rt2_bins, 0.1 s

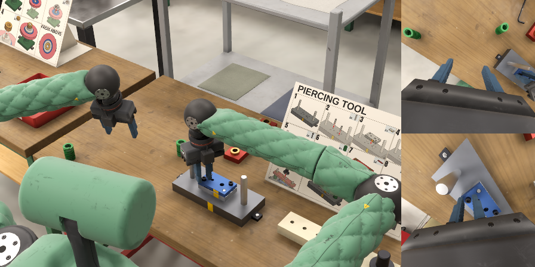R 656 149 71, 0 0 -100, 82 -57 0, 20. L 603 383 182, 29 8 -95, 26 -97 0, 68. Camera -406 -551 1149, 67 45 -59, 52 -85 -4

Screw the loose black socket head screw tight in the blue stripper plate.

0 128 128 128 128 128 171 209 128 128 128 128 128 128 98
